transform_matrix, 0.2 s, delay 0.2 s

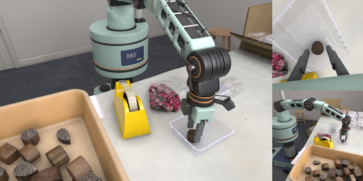R 779 -148 27, 0 0 -100, 91 -42 0, 46. Camera 1057 -501 473, -71 41 -57, 51 86 -1
matrix: 0.419 0.908 0.001 0.779 0.908 -0.419 0.001 -0.148 0.001 0.000 -1.000 0.027; gripper: 0.046

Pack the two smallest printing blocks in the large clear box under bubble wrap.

matrix: 0.547 0.837 -0.024 0.775 0.837 -0.548 -0.012 -0.153 -0.023 -0.014 -1.000 0.132
